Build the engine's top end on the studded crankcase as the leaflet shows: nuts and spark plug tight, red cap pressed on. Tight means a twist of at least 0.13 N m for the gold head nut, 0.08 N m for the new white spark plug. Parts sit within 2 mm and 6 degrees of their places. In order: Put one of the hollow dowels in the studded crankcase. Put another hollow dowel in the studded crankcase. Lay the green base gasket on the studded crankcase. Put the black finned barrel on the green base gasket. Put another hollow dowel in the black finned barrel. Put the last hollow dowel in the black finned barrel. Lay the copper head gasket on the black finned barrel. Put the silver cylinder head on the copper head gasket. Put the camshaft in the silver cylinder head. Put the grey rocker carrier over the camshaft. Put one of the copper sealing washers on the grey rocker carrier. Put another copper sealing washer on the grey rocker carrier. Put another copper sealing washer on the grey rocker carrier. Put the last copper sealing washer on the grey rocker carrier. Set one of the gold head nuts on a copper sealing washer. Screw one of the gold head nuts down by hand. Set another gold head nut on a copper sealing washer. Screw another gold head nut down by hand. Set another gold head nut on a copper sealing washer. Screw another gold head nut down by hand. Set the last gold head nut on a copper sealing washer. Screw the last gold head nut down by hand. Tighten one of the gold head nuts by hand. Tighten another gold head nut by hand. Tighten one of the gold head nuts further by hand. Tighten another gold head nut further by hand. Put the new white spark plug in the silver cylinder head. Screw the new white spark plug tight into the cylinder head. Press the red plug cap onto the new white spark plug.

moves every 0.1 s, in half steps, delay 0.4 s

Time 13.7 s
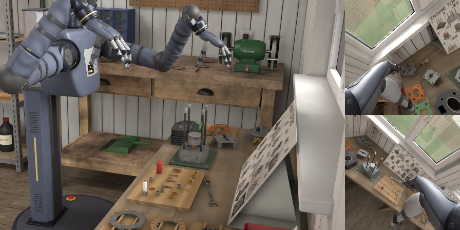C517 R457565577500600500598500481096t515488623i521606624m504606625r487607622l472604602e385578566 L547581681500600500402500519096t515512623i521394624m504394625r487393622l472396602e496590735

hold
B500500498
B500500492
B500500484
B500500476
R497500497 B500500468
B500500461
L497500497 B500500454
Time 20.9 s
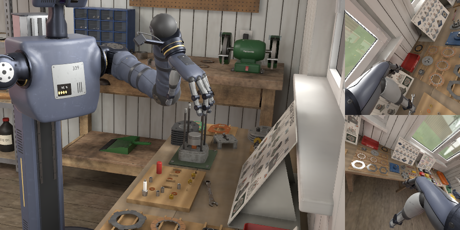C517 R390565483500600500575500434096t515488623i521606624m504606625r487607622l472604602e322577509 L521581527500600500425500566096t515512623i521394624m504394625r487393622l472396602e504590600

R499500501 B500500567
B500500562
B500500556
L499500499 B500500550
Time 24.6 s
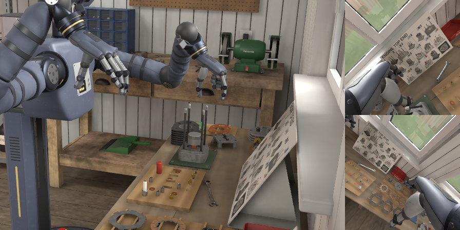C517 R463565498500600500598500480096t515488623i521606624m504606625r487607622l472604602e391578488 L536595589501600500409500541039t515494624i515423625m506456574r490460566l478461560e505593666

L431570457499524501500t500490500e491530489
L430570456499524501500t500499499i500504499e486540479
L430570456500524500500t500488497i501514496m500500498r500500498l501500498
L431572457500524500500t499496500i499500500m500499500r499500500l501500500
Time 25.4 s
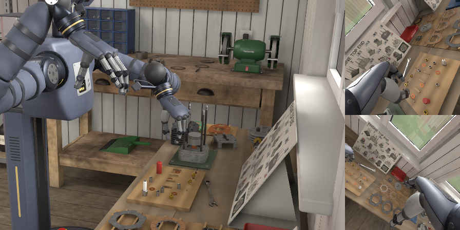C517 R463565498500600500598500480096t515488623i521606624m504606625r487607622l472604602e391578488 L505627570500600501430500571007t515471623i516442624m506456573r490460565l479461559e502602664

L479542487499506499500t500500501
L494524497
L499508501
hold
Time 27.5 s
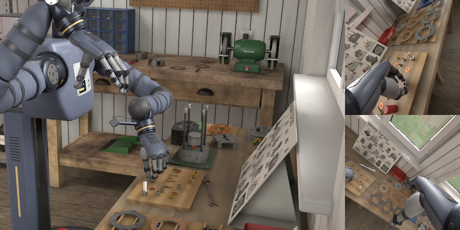C517 R463565498500600500598500480096t515488623i521606624m504606625r487607622l472604602e391578488 L492652561500600501442499581003t515466625i516440626m506456574r490460566l479461560e496614660

Lm500500497r500500497l500500497
Lt500492498i501508498
Lt501492498i501507498m500500497r500500497
Lm500500497r500500497l501499498
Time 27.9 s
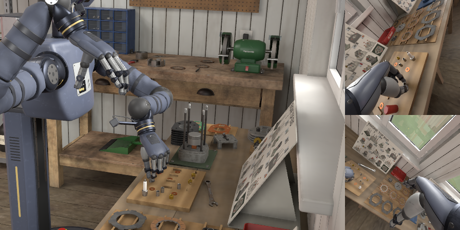C517 R463565498500600500598500480096t515488623i521606624m504606625r487607622l472604602e391578488 L492652561500600501442499581001t515465625i516442626m506456574r490460566l479461559e496614660

Lm500500497r500499498l501499498
hold
hold
L501488501m500500499r500499499l500500499
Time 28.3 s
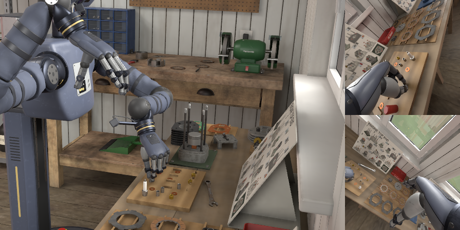C517 R463565498500600500598500480096t515488623i521606624m504606625r487607622l472604602e391578488 L492652561500600501442499581000t515464625i516443626m506456570r490460562l478461556e496614660

L503474506499498501500
L511462523500492500500
L521452546500484500500
L529442561500476500500
L532438569500474500500
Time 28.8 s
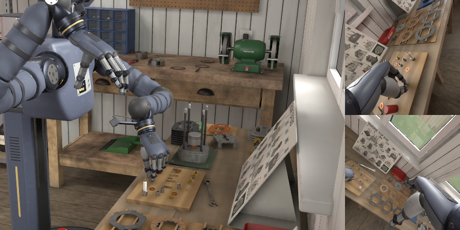C517 R463565498500600500598500480096t515488623i521606624m504606625r487607622l472604602e391578488 L492650561500600500442499581000t515464625i516443626m506456568r490459561l479460555e497613660

L533434570500472500500
L535432572500472500500e518466540
L534432573503472500500e523446543
L534434573503472500500e524438545
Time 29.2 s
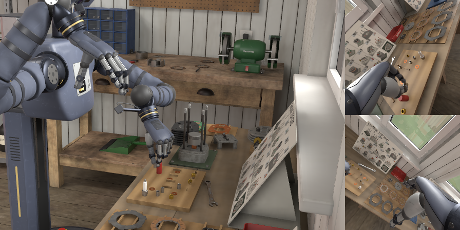C517 R463565498500600500598500480096t515488623i521606624m504606625r487607622l472604602e391578488 L497639572500600500431500572000t515464625i516443626m506456568r490459560l479460554e500609668

L535434572501472501500e518446546
L535432572501472501500e514442547
L534432573501472501500e513416555
L534434573500472500500e508400563
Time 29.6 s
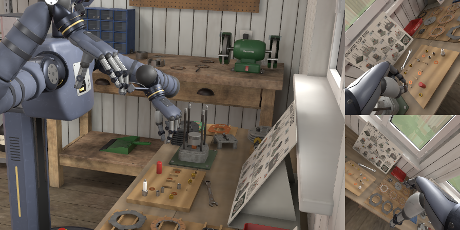C517 R463565498500600500598500480096t515488623i521606624m504606625r487607622l472604602e391578488 L504624588500600500417500556000t515464625i516443626m506456568r490459560l479460554e505599678

L537446576500470500500e498402571
L538460580501470501500e488426570
L538478583501470501500e482452567
L537494579503470500500e481466561
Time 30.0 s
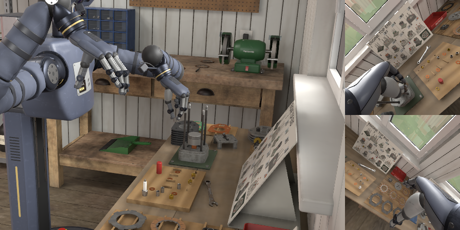C517 R463565498500600500598500480096t515488623i521606624m504606625r487607622l472604602e391578488 L512609604500600500407500537000t515464625i516443626m506456568r490459560l479460554e507582691

L526502558501478499500e484482545
L515506535500486500500
L508504515
hold
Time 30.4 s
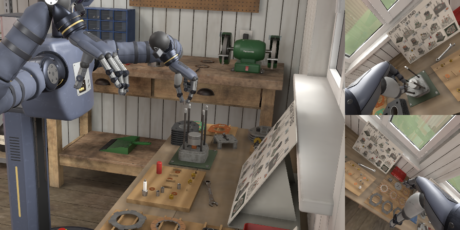C517 R463565498500600500598500480096t515488623i521606624m504606625r487607622l472604602e391578488 L520602622499600500401500514000t515464625i516443626m506456568r490459560l479460554e504570706

hold
Lt503493498m500500499
L500500500501500499500
L497502500503500494500
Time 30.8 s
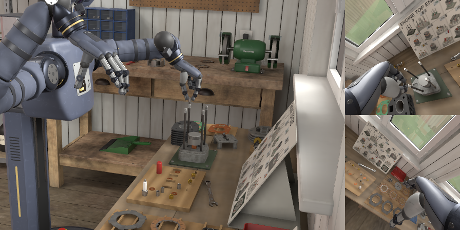C517 R463565498500600500598500480096t515488623i521606624m504606625r487607622l472604602e391578488 L523603629500600500400500505000t515464625i516443626m506456568r490459560l479460554e502570710

L496502499504500490500
L494504497504500487500
L496508499504500490500
L497516500
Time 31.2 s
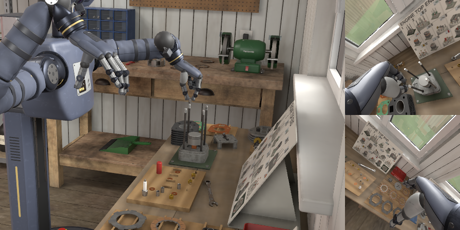C517 R463565498500600500598500480096t515488623i521606624m504606625r487607622l472604602e391578488 L523603629501600500400501505000t516464625i516443626m506456567r490459560l479460554e502570710

L499520501
L501522501494500500500t500493498
L500524503490500502500
L500524503482500502500
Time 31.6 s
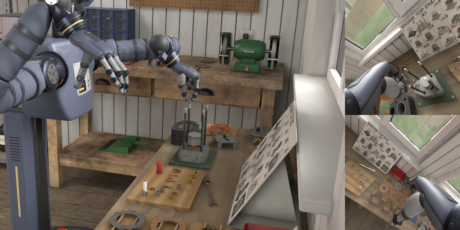C517 R463565498500600500598500480096t515488623i521606624m504606625r487607622l472604602e391578488 L523604629508600503400508505000t516464625i516443626m506456567r490459560l479460554e503570708

L502524504472500504500
L500528506468502506500
L502530507466502507500
L502528507464500508500e461532559
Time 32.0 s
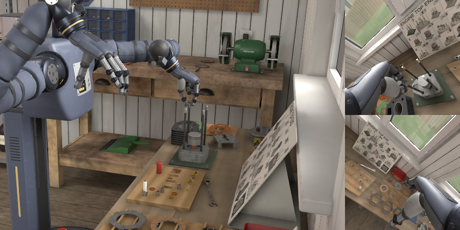C517 R463565498500600500598500480096t515488623i521606624m504606625r487607622l472604602e391578488 L523609629507600498400507505000t515464625i516443626m506456567r490459560l479460554e501575713

L502530507464500508500e456526560
L500532506468502506500e457532550
L500534506472502504500e460534542
L500546503483500504500e474528523
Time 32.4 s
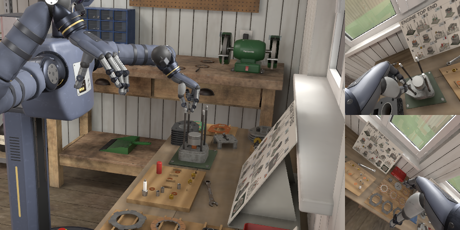C517 R463565499500600500598500480096t515488623i521606624m504606625r487607622l472604602e391578488 L523616629502596473400504504000t515464625i516443626m506456567r490459560l479460554e494583725

L500562500e486528509
L500568500e490530502
L500566500e491532498
L500556500504500498500e498524493
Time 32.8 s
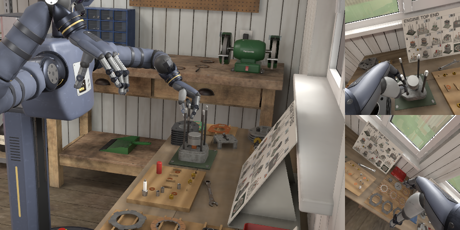C517 R463565499500600500598500480096t515488623i521606624m504606625r487607622l472604602e391578488 L523623630498588452400500504000t515464625i516443626m506456567r490459560l479460554e486590734

L500542500508500500500
L500526497511500499500
L500516497513500498500
L501508499511500499500
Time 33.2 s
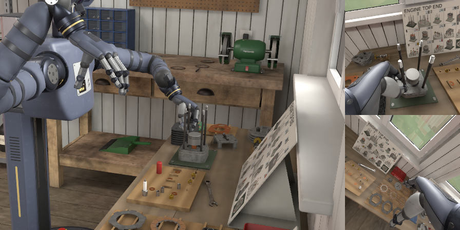C517 R463565499500600500598500480096t515488623i521606624m504606625r487607622l472604602e391578488 L523637630498588452400500504000t515464625i516443626m506456567r490459560l479460554e485596734

L501504499510500501500
L500502500511504499500
L499500501511506499500
L497500500503508500500
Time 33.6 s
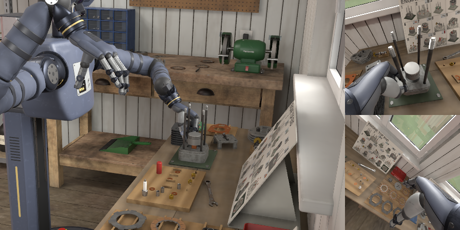C517 R463565498500600500598500480096t515488623i521606624m504606625r487607622l472604602e391578488 L523643630499592460400500505000t515464625i516443626m506456567r490459560l479460554e487597730

L497502500494510500500
L500502500490510502500
L501502499490508502500
L503502500496508499500
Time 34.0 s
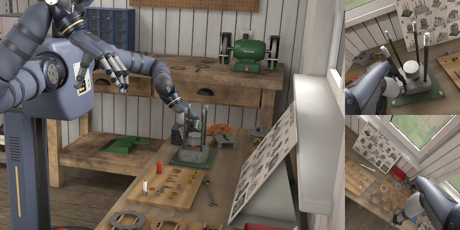C517 R463565498500600500598500480096t515488623i521606624m504606625r487607622l472604602e391578488 L523643630497594467400500508000t515464625i516443626m506456567r490459560l479460554e488596729

L503500500504510498500
L501500501508510500500
L500500500507508498500
L500500500500508500500
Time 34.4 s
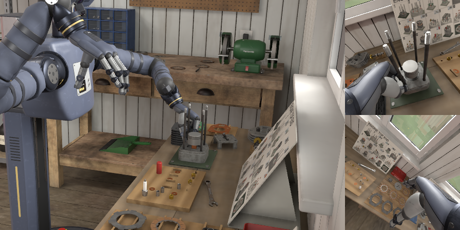C517 R463565499500600500598500480096t515488623i521606624m504606625r487607622l472604602e391578488 L523644629494592461401500515000t515464625i516443626m506456567r490459560l479460554e486596732

L500500500496508502500
hold
L500500500497502500500
hold
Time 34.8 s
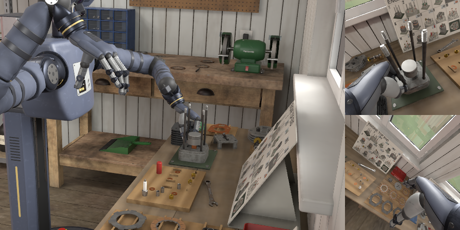C517 R463565498500600500598500480096t515488623i521606624m504606625r487607622l472604602e391578488 L523644629493594466402500522000t515464625i516443626m506456567r490459560l479460554e487595732

hold
Lt502495499i501505499
Lt500498500i500502500
Lt500501500i500499500
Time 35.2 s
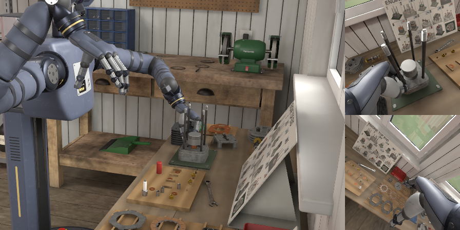C517 R463565498500600500598500480096t515488623i521606624m504606625r487607622l472604602e391578488 L523644630491593464403500525000t515464625i516443626m506456567r490459560l479460554e486595733

Lt500502500i500498500
Lt500504499i500497499
Lt500505500i499496500
Lt500505500i499495500m500500502r500500502l500500502
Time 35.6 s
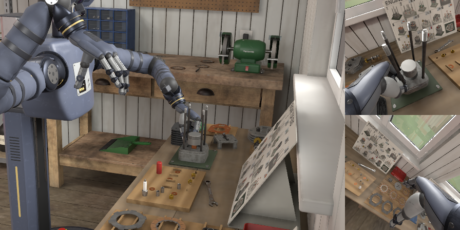C517 R463565498500600500598500480096t515488623i521606624m504606625r487607622l472604602e391578488 L523644630491593464403500525000t515464625i516442626m506456567r490459560l479460554e486595733

Li499496500l500502503
Lm500500502
Lm500500502r500500502l501501503
Lm500500502
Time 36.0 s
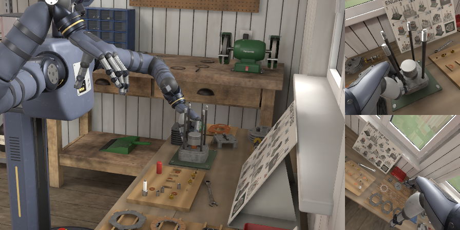C517 R463565498500600500598500480096t515488623i521606624m504606625r487607622l472604602e391578488 L523644629491593464403500525006t515468624i515439626m506456567r490459560l479460554e486595733

Lm500500502r500500502
Lm500500502r500500502l500500501
Lm500500502
Lm500500502r500501501
Lm500500502
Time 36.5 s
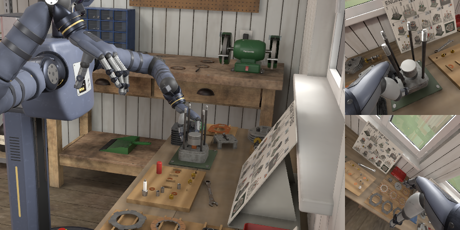C517 R463565498500600500598500480096t515488623i521606624m504606625r487607622l472604602e391578488 L523644629491593464403500525010t515471625i515435626m507456572r490459565l479461559e486595733

Ri499500500m500493500r500499500 Lr500501501
Ri497500500m500467494r500480501l501492504
Ri495500500m501444473r501448487l503463506
Ri495500500m502449457r502437457l507439486
Rm501472460r502457447l506446460
Rm501492478r502485460l505472455
Rm501498493r501499486l501496473
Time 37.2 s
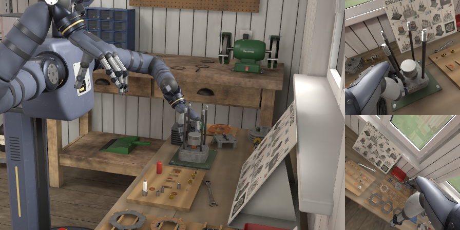C517 R463565498500600500598500480092t515488623i519606624m504585623r487595623l472600605e391578488 L523644629491593464403500525010t515471625i515435626m507456574r491460566l479461559e486595733

Rm500499494r500500498l500500491
Rr500500498
Rm500500497r500501497l500500498
Rr500500498
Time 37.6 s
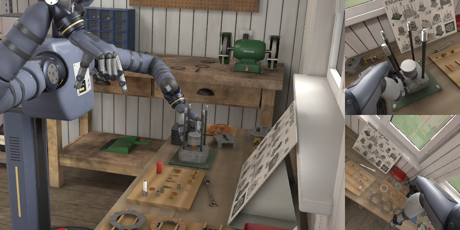C517 R463565498500600500598500480072t515488623i515605624m506544579r490540570l479538567e391578488 L523644629491593464403500525010t515471625i515435626m507456574r491460566l479461559e486595733

Rr500500499l500500498
Rr500500499l500500498
R501502501
R506506503503502500500
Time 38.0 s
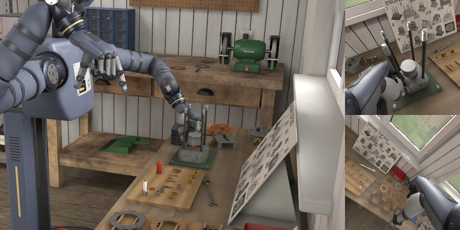C517 R463565498500600500598500480072t515488623i515605624m506544574r490540567l479539562e391578488 L523644629491593464403500525010t515471625i515435626m507456574r491460566l479461559e486595733

R507508504
R510510504504502498500
R513512506506502500500e510514498
R515514508506502500500e514512499
R518514510507502498500e514512499
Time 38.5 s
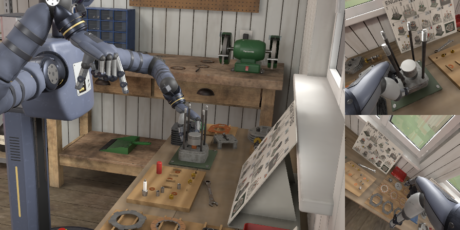C517 R464566499500600501598500479072t515488623i515605624m506544575r490540566l478539560e391578488 L523644629491593464403500525010t515471625i515435626m507456574r491460566l479461559e486595733

R522516514508502500500e515516498
R525516517508502500500e515514498
R528516520508502500500e520510499
R530518524507502498500e524510500
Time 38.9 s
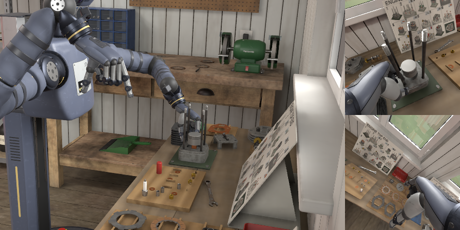C517 R467569501500600506597501478072t515488623i515605624m506544575r490540566l478539560e393581487 L523644629491593464403500525010t515471625i515435626m507456574r491460566l479461559e486595732

R533516527507500498500e530512500
R536516532508500500500e528510499
R537514536506500500500e528504499
R537512539506498500500e535504500
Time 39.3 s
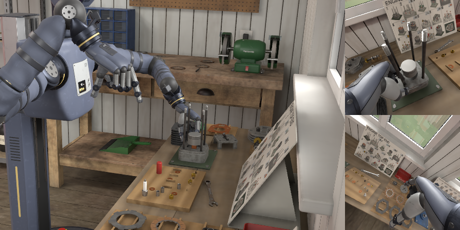C517 R473573505501599512597502476072t515488623i515605624m506544575r490540566l478539560e397583487 L523644629491593464403500525010t515471625i515435626m507456574r491460566l479461559e486595733

R538510542e537496501
R538508545503498500500e533492500
R536506546e534488501
R532506548500498500500e534488501
